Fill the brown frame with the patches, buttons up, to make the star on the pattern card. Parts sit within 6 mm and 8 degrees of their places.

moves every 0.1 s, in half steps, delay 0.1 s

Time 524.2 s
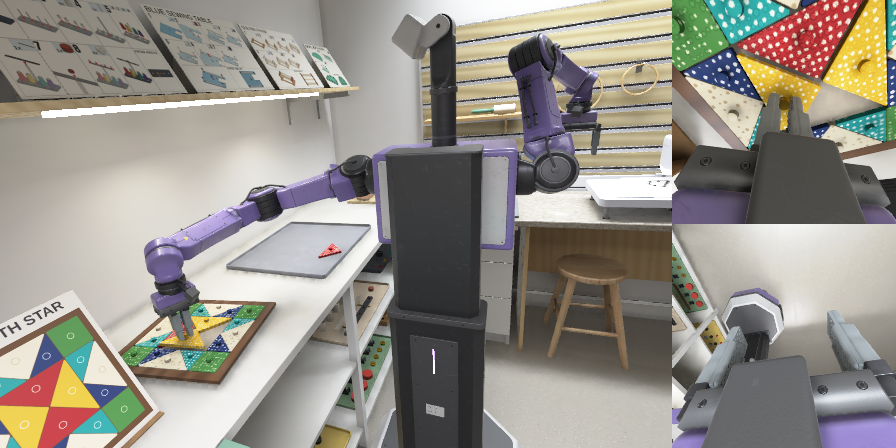C519 R687568550500600500592500460094e624494499 L390637448500600500574500568012e440573515

L494512497
hold
hold
hold
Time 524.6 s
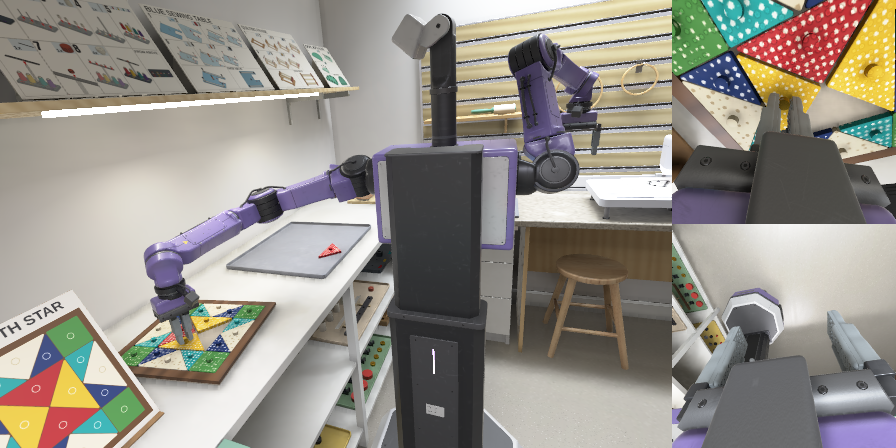C519 R687568550500600500592500460094e624494499 L389639447500600500573500568012e440574514

hold
L499500498
L498500497
hold
L498500497500500500519
hold
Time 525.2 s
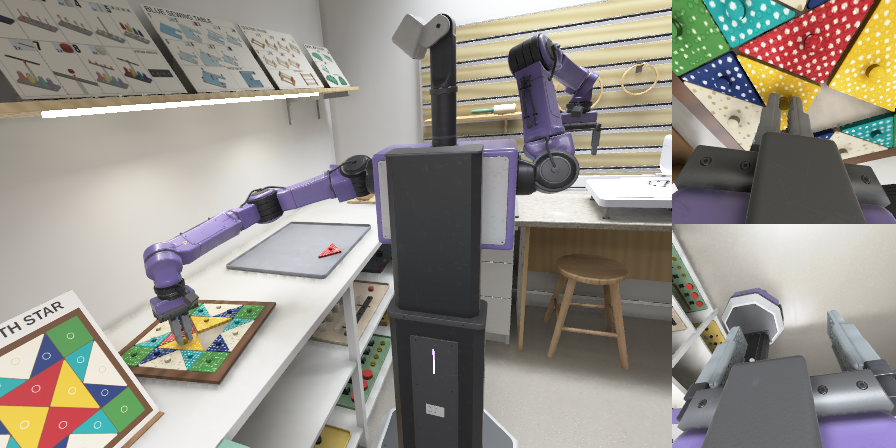C519 R687568550500600500592500460094e624494499 L389639447500600500573500568012e440574513

hold
L500500500
L500498500
L501484502
L505470504500502500500
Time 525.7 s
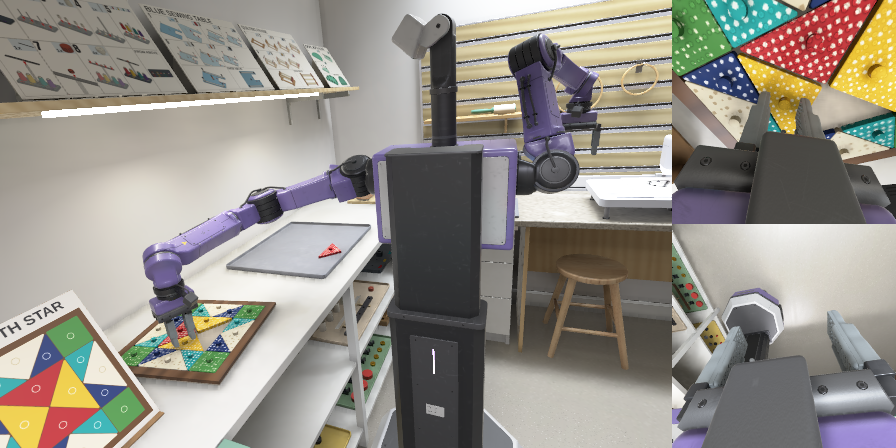C519 R687568550500600500592500460094e624494499 L389639447500600500573500568031e440574513

L515458521500508500500
L532456546500514500500
L551464579500524500500
L569476606500532500500
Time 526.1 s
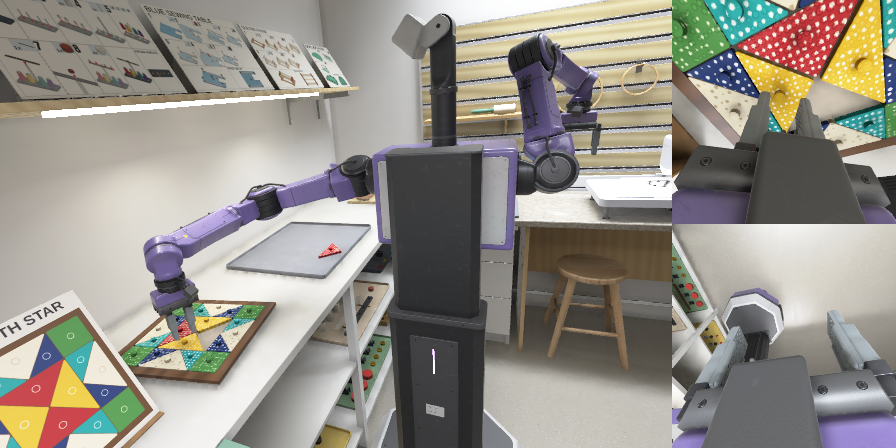C519 R687568550500600500592500460094e623494499 L390635448500600500575500567031e439571517

L580486622501538497500
L588494632501540497500
L590498635501540497500
L590500635501540497500e558394616
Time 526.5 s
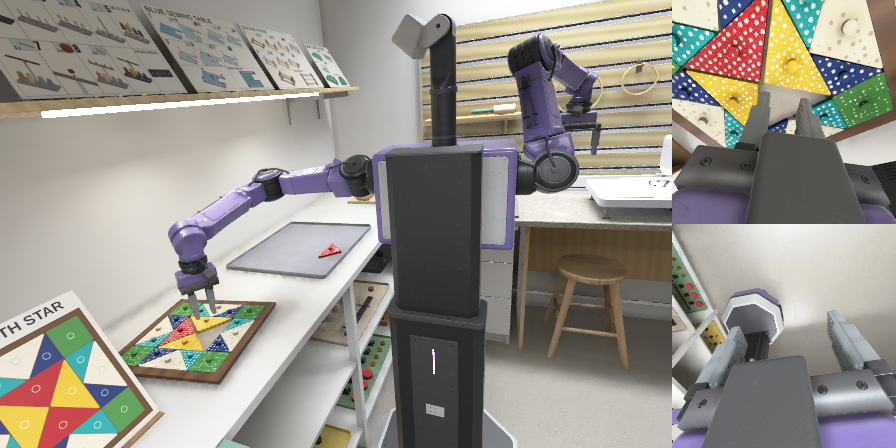C519 R687568550500600500592500460094e623494499 L399631463499600500584501554031e442561537

L588500636501542497500
L588500636500542496500
L587500637501542497500
L588500636501542497500
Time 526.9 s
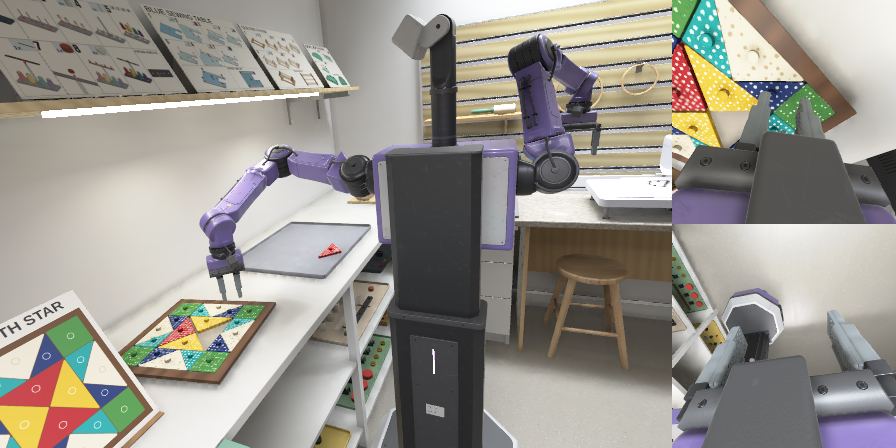C519 R687568550500600500592500460094e623494499 L412631483499600500593501536031e451546555

L588500636501542497500
L587500634499542498500
L587500634499542498500e623446572
L587500634499542498500e629452564
